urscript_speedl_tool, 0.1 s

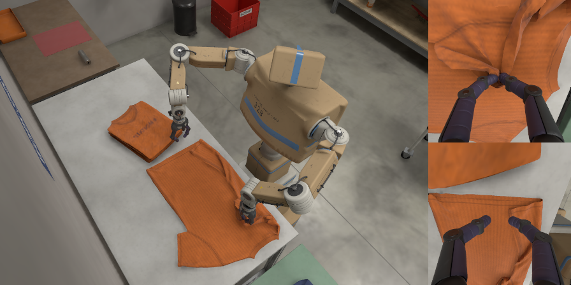R -131 1418 1034, 0 100 0, 80 0 60, 28, tips 0 -23 146, 0 22 147. L 187 1495 626, 0 100 0, 60 0 -80, 0, tips 0 7 147, 0 -9 148. Base. Camera 1558, 2 82 58, 100 -3 0

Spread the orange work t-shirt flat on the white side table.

speedl(in_tool([0.000, 0.000, 0.000, 0.00, 0.00, 0.00]), a=5) # right
rq_move(198) # right
set_thumb([0.000, 0.000, 0.000]) # right
set_index([0.000, 0.000, 0.000]) # right
speedl(in_tool([-0.011, -0.004, 0.013, 0.00, 0.00, 0.00]), a=5) # left
rq_move(255) # left
set_thumb([0.000, 0.000, 0.000]) # left
set_index([0.000, 0.000, 0.000]) # left
set_base([0.000, 0.000, 0.00])
